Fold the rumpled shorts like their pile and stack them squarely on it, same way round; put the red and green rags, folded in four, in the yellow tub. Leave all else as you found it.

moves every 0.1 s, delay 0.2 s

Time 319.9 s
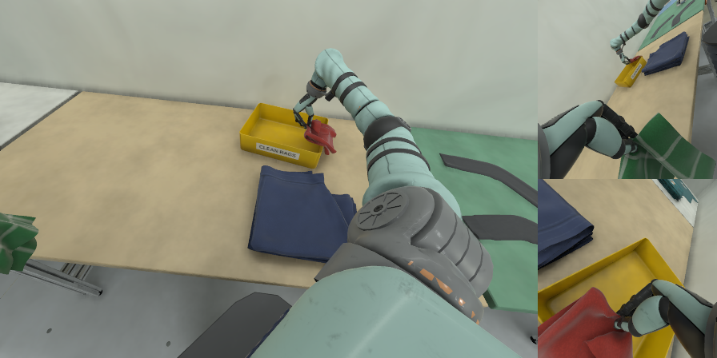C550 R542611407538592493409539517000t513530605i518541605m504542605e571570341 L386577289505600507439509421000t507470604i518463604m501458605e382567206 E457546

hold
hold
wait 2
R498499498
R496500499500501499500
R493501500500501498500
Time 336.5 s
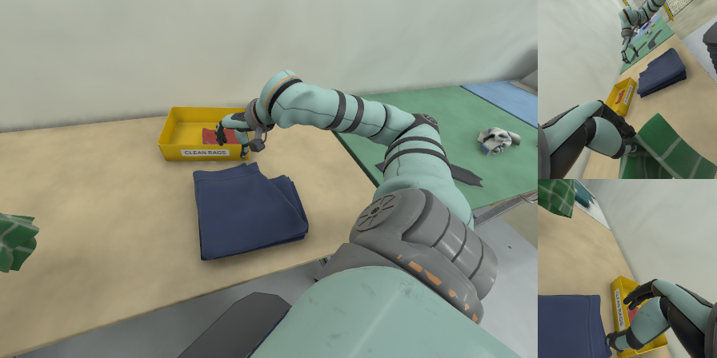C550 R485587345488599508417486554050t513508605i518571606m503570605e585565334 L386576289505600507439509421000t507470604i518463604m501458605e382567210 E457546

B500504421
B500504419
B500503418
B500503418
B500504417
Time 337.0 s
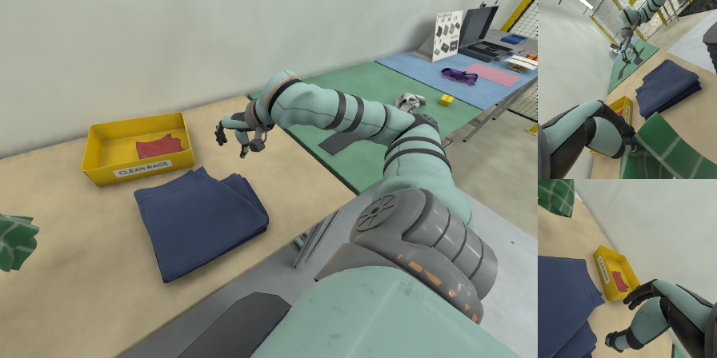C550 R485587345488599508417486554050t513508605i518571606m503570605e585565334 L386576289505600507439509421000t507470604i518463604m501458605e382567210 E457546

B500504417
B500504418
B500504419
B500503420
B500503422
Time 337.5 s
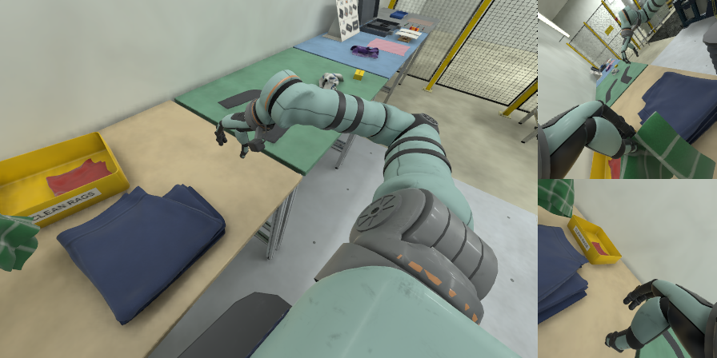C550 R485587345488599508417486554050t513508605i518571606m503570605e585565334 L386576289505600507439509421000t507470604i518463604m501458605e382567210 E457546

B500503424
B500503426
B500503429
B500503433
B500503437
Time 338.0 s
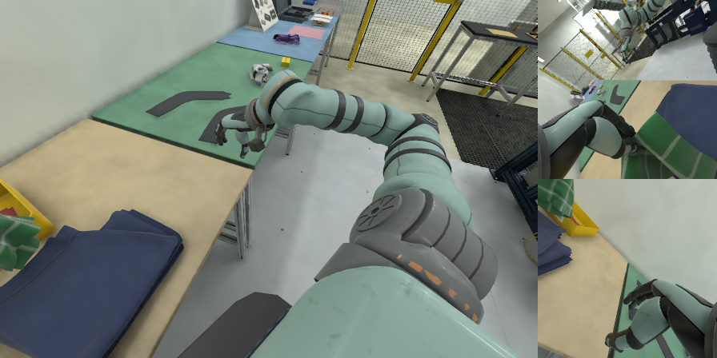C550 R485587345488599508417486554050t513508605i518571606m503570605e585565334 L386576289505600507439509421000t507470604i518463604m501458605e382567209 E457546

B500503442
B500502446
B500502450
B500502455
B500502461
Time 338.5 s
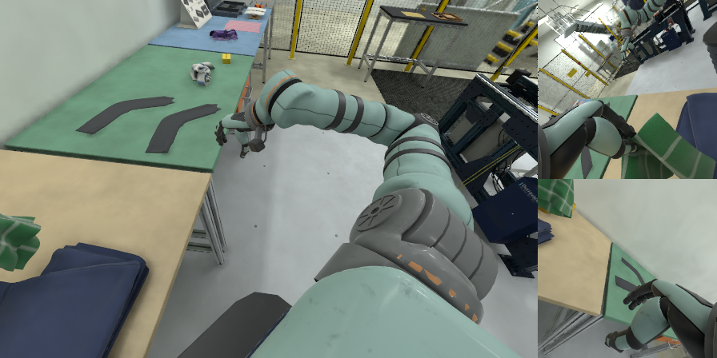C550 R485587345488599508417486554050t513508605i518571606m503570605e584565335 L386576289505600507439509421000t507470604i518463604m501458605e382567209 E457546

B500502467
B500501472
B500501478
B499501484
B499500489
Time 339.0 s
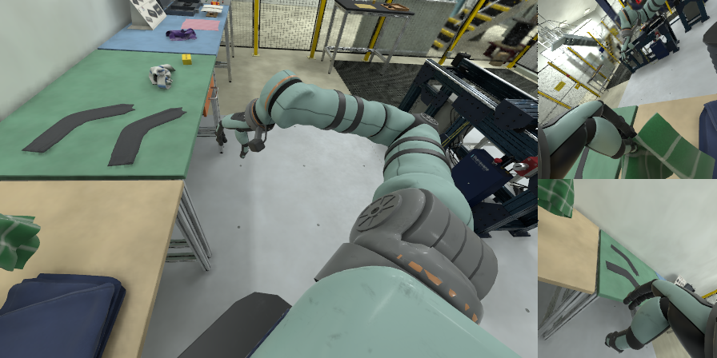C550 R485587345488599508417486554050t513508605i518571606m503570605e582565336 L386576289505600507439509421000t507470604i518463604m501458605e382567207 E457546

R501498498
hold
hold
hold
E503500
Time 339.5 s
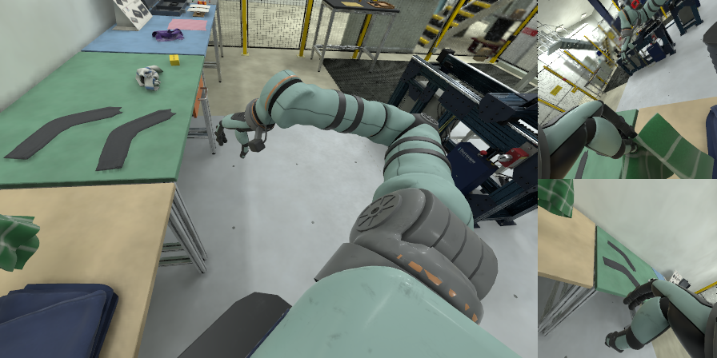C550 R485587345488599508417486554050t513508605i518571606m503570605e581565336 L386576289505600507440509421000t507470604i518463604m501458605e382567206 E457546

E517500
E543500
E574500
E604500
E629500
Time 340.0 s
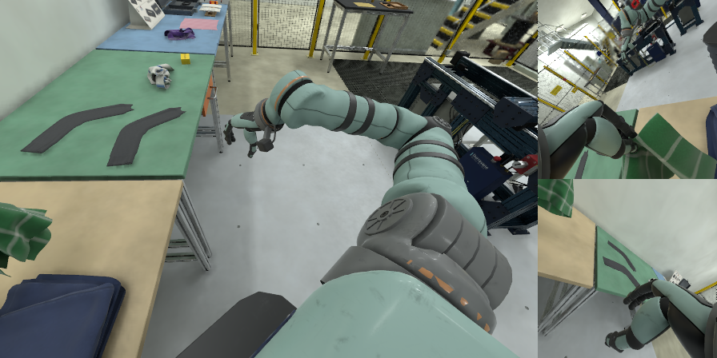C550 R497587346489599509423486563050t513508605i518571606m503570605e593565327 L393576301506600506431509428000t507470604i518463604m501458605e380567219 E463546

E646500
E655500
E655500
E646500
E628500
